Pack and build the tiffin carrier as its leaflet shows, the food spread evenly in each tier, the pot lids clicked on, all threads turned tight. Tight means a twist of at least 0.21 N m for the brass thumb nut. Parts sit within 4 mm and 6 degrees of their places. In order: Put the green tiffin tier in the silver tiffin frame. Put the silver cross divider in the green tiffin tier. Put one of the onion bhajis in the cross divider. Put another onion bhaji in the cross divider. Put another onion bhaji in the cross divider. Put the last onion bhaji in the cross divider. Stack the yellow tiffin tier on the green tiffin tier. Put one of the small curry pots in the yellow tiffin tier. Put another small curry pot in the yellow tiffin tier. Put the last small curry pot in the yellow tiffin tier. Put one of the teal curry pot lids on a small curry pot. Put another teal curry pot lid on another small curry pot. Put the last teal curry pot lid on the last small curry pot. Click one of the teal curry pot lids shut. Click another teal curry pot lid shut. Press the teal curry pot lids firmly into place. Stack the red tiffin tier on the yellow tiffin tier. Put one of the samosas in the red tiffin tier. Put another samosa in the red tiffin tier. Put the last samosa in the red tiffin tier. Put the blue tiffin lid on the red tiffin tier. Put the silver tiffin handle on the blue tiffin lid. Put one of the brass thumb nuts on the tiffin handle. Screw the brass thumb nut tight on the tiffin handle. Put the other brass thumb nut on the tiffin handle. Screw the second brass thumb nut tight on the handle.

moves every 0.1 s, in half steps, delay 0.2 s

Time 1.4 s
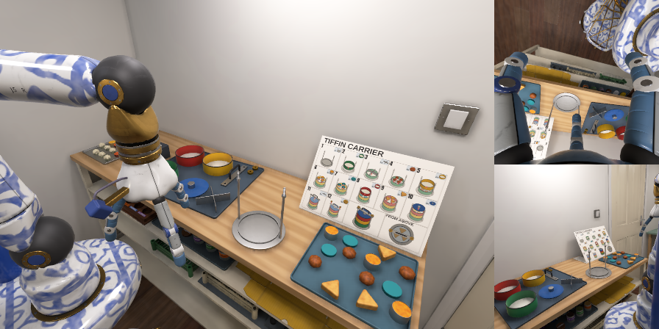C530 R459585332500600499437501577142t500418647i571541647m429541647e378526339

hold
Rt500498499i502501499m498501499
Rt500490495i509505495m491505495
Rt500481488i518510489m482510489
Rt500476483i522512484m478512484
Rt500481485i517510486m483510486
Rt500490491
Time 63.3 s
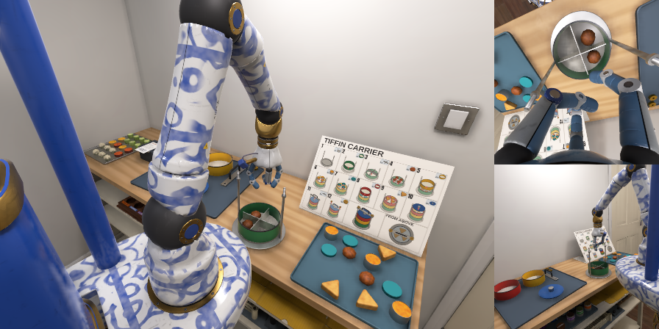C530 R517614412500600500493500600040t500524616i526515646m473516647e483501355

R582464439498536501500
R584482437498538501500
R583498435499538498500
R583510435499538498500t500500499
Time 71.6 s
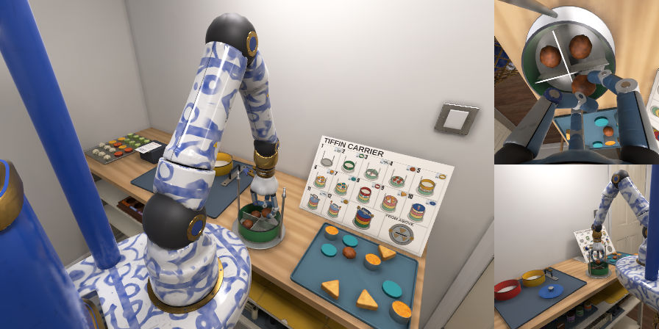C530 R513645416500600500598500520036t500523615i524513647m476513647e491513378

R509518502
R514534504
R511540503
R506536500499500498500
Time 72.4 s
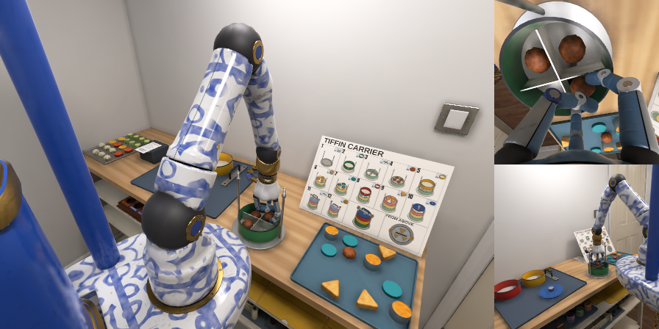C530 R516651417501600502598499520035t500523615i522510642m475514647e494517382

Rm508499498
R501500502500500500500m506499498
Ri497501502m505499499
Rt500500499m505499499
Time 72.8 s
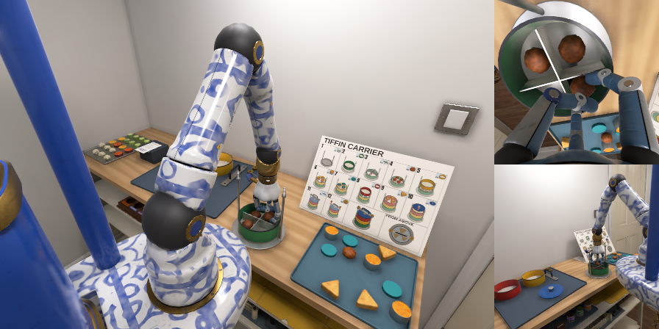C530 R516651417501600503598498520035t500523616i522510643m475514647e495516381

R499504498i497501500m505499499
Rm505499499
Rt500500501i497501500m504499499
R500502494494500502500
R499498488490500503500
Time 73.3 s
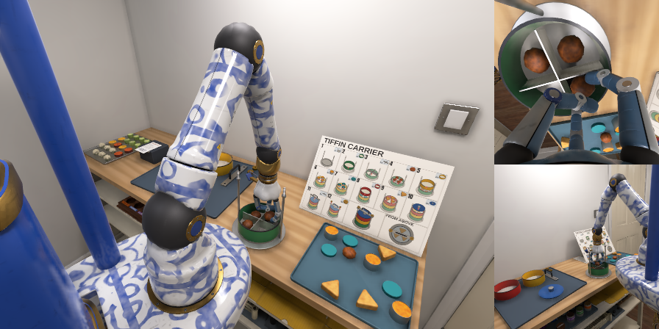C530 R516651418501600503598498520036t500523615i522510643m474514648e494517382

R499504488i496501499
R499510496t500500499i496500499m503499499
R498516499
R498516501m502499499
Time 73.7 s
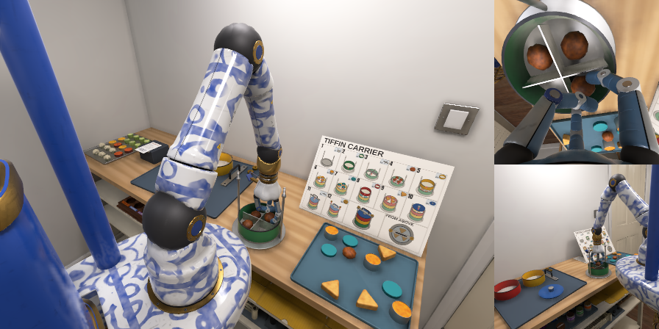C530 R516651416500600499598500520036t500523616i523511644m474514648e495517383

R498512499i497499499
Rt500499501m503499499
hold
hold
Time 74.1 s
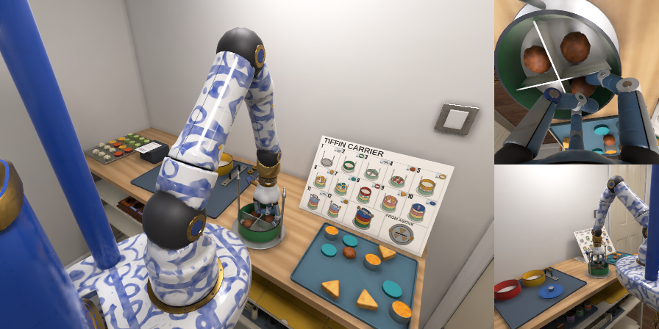C530 R516654416500600499598500520036t500524615i522511644m473515648e495519384

Rt500500499i504502500m498501500
Rm496502500
Ri504502499m495503500
Ri504502499m494503500
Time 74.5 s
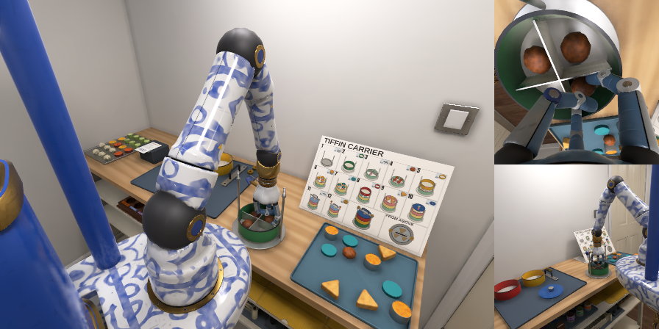C530 R516654416500600499598500520037t500523616i523512644m474515647e495519384

Rt500500501i505501499m493502500
Ri506500501m492502501
hold
hold
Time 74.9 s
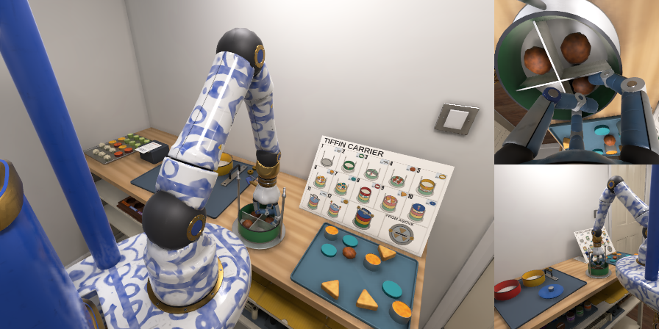C530 R515654416500600499598500520039t500523616i525514642m473516647e495519384

hold
R496474499
R489444497
R487416498i497498500m502499500
R489402499i496499501
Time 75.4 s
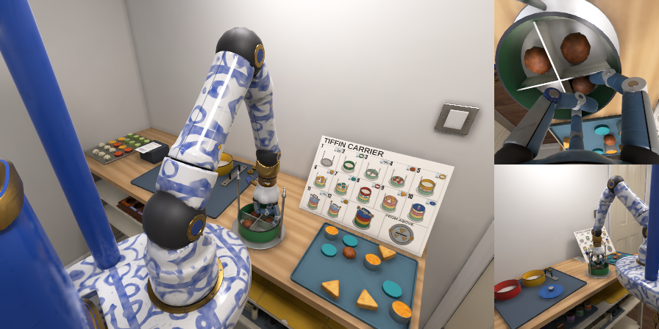C530 R515650416500600499598500520044t500523616i529514643m468517648e492515381

R496396501i495500501m504499499
R498430501t500500499i496500501
Rt500500498i498500501m500501499
Rt500500499i499500501
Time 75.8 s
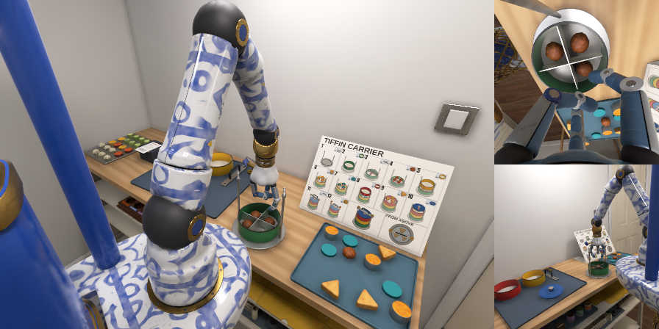C530 R513631415501600500598499520040t500523616i525513644m471516647e485506369

Rt500500501i500501502
Ri501501502
R500496500
R500486500
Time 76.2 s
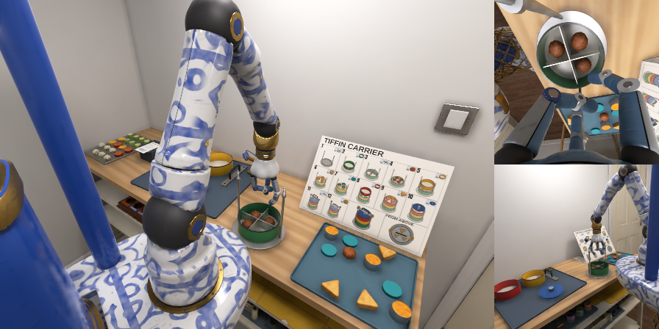C530 R513630416500600499598500520040t500523615i524513646m471517647e485506369

R500476500502500499500t500500499
R500472500
R502462499
R506432500501502502500
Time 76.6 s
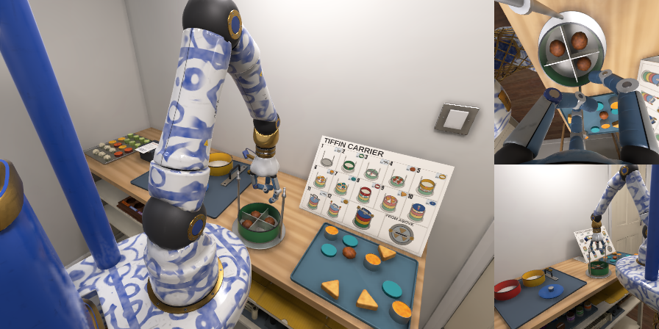C530 R513627416500600500598500520041t500523616i525514647m471517647e484505367

R513408496501508502500t500500501
R530412487500518500500
R546434481500526500500
R560466477498532501500t500500499
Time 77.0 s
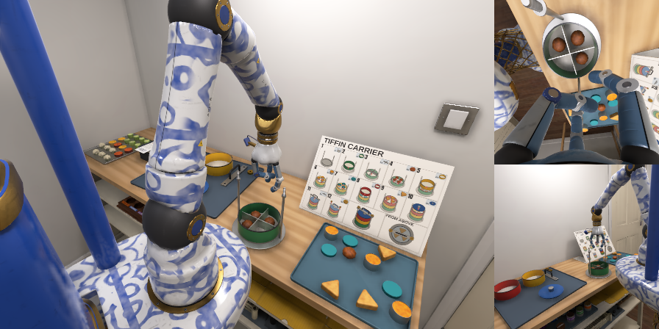C530 R515611415500600501599500516041t500523616i525514647m471517647e479501357

R568490474498534501500
R571502471498536501500
R571504471500538500500t500500501
R569506472500538500500
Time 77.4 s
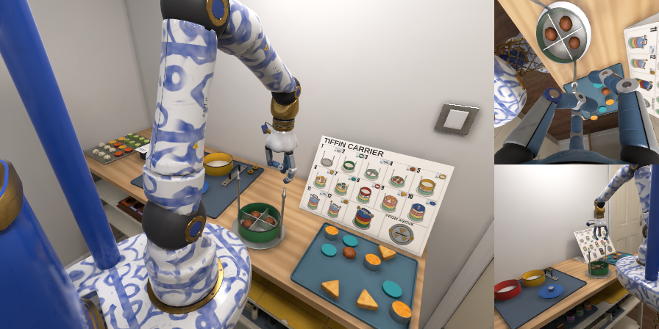C530 R528605410500600500600500493041t500523615i525514647m471517647e482501357

R569510472499536498500
R569518472499536498500
R569524472499536498500t500500499
R569528472500538500500t500500498
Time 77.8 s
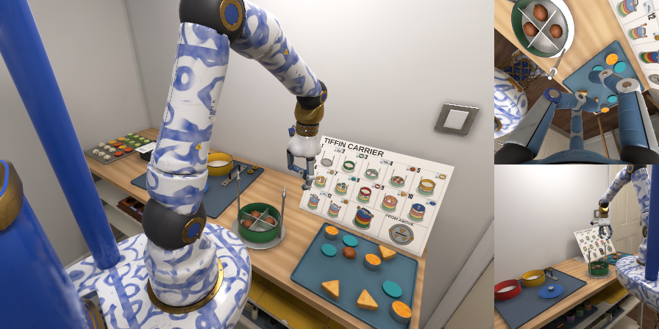C530 R541606404499600500595500470041t500523616i525514647m471517647e486503359

R569536472499538498500t500500499
R569544472501536498500t500500501
R569554472501536498500
R569566472499536498500
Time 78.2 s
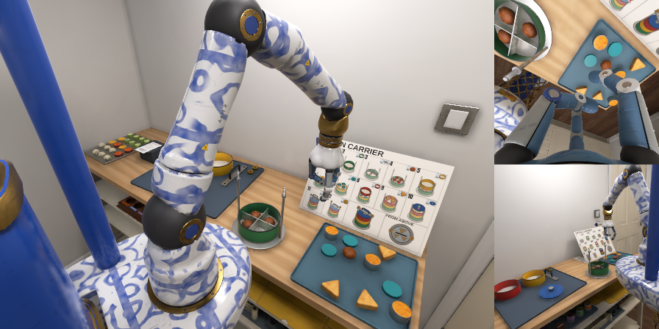C530 R557614397499600500582500443041t500523615i525514647m471517647e497509364

R565576473499534498500
R555586476499530498500t500500499
R548594480501526498500t500500498
R535596486501518498500t500500499
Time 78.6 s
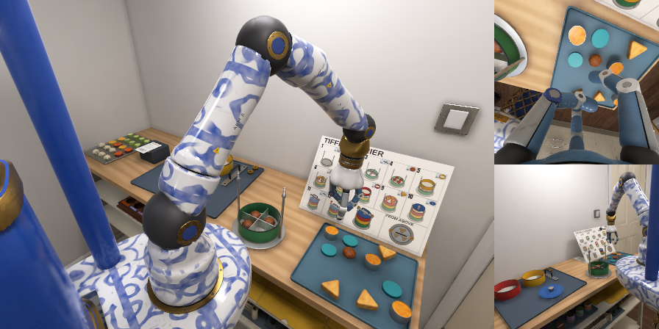C530 R569626392499600500567500426041t500523616i525514647m471517647e507516369

R523590491501512498500t500500501
R511572495
R504550499499502498500
R502524499
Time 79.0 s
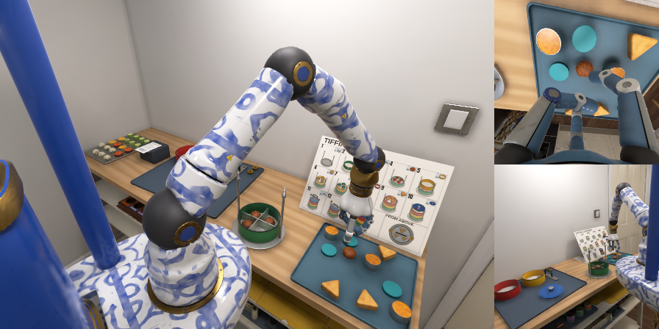C530 R577646389499600500555500417041t500523615i525514647m471517647e519527373

Rt500500499
Rt500500498
Rt500500499
Rt500500501i504503500
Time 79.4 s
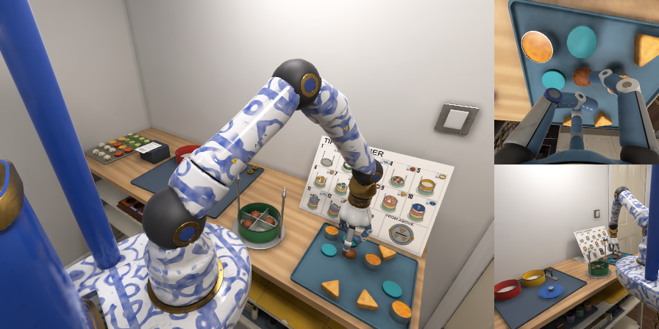C530 R578652388500600500554500416041t500523616i525514647m471517647e522531374

hold
hold
hold
Rt500500499
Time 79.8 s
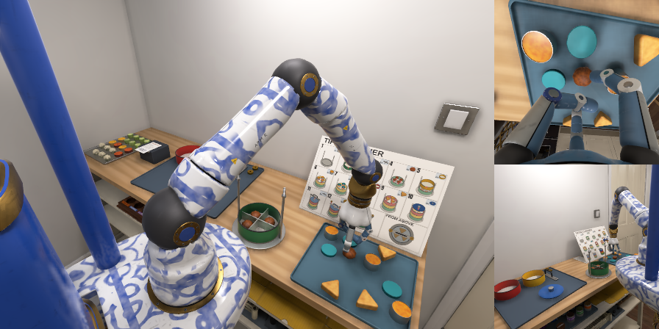C530 R578652388500600500554500416043t500523616i527516647m471517647e522531374

Rt500500498
Rt500500499
Rt500500501
hold
hold
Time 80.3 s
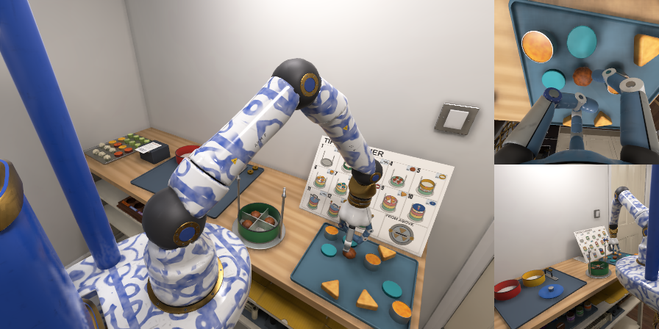C530 R578652388500600500554500416044t500523615i529517647m471517647e522531374

R498516501
R498534499t500500499
R499540498
R502532499502500499500
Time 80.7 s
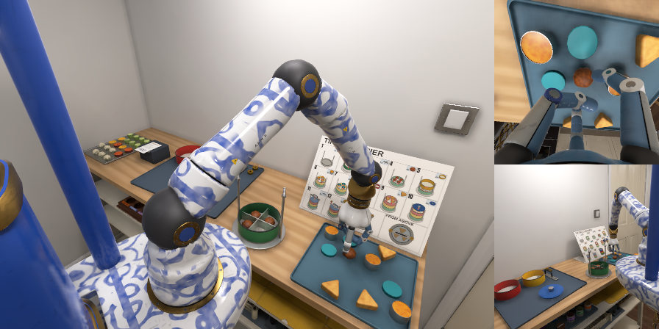C530 R577656388500600500554500416044t500523616i529517647m471517647e523533375

R500518500
Rt500500501
hold
hold
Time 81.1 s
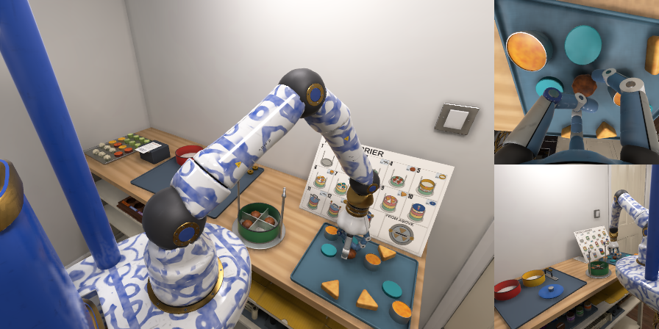C530 R578660388500600500554500416044t500523615i529517647m471517647e525536375

Rt500500499i494496499m505497500
hold
Rm505497500
Rt500500501m503498500
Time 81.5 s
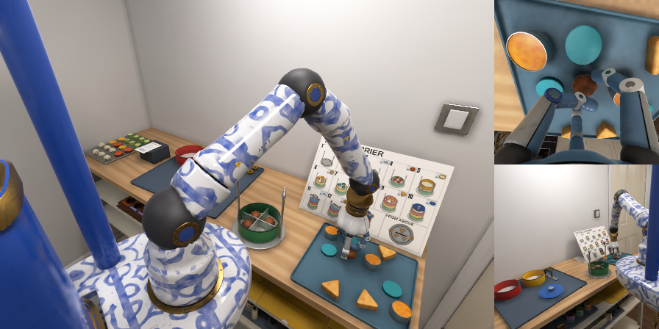C530 R578660388500600500554500416039t500523615i525515647m474515647e525536375

Ri496498500m505497499
Ri495498500m506497499
Rm507498499
Rt500500499i493499499m507499499
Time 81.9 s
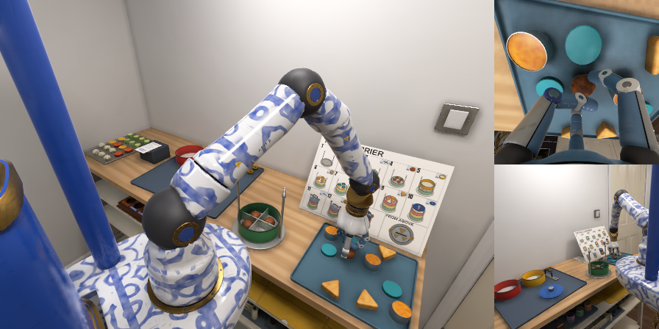C530 R578660388500600500554500416037t500523616i525513647m475513647e525536375

Ri492500498m508499498
Ri491500497m509500497
hold
hold
R498472501
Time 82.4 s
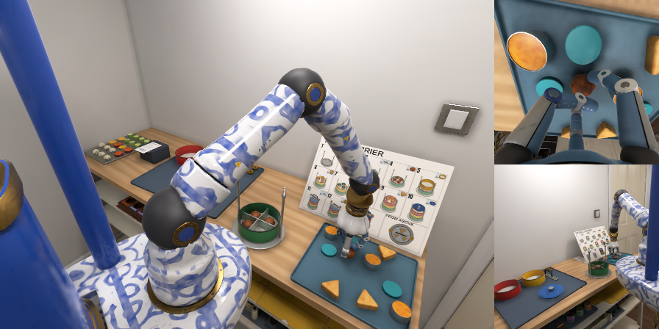C530 R578660388500600500554500416036t500523615i524513647m476513647e525536375

R494440502
R487410504500502500500
R479398506500504500500
R470394511501506502500
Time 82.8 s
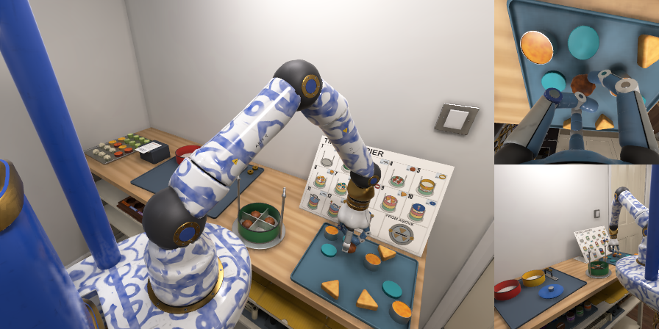C530 R576649389501600501554500416036t500523615i524514647m476513647e520528374

R460394513499506502500
R451400516499508502500
R443404518499508502500
R431412522501510502500
